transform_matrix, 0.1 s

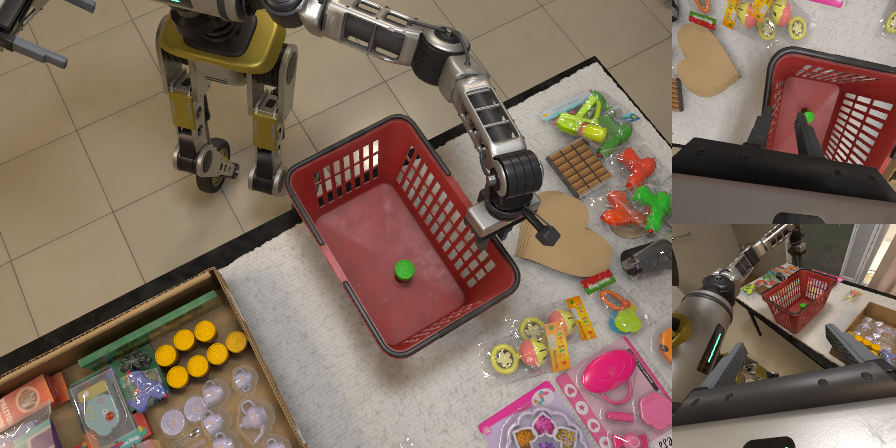R 279 -55 506, -4 89 -45, 99 10 11, 110. L 352 688 296, 11 11 -99, 69 -73 0, 32. Camera 731 509 1241, -33 -9 -94, -28 96 0
right matrix: -0.143 0.989 -0.044 0.279 0.437 0.103 0.894 -0.055 0.888 0.108 -0.446 0.506; gripper: 0.110
left matrix: 0.719 0.686 0.114 0.352 0.678 -0.728 0.108 0.688 0.157 0.000 -0.988 0.296; gripper: 0.032

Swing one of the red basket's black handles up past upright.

right matrix: -0.142 0.989 -0.045 0.280 0.437 0.103 0.894 -0.055 0.888 0.108 -0.447 0.506
left matrix: 0.687 0.717 0.116 0.344 0.707 -0.697 0.123 0.713 0.169 -0.002 -0.986 0.288
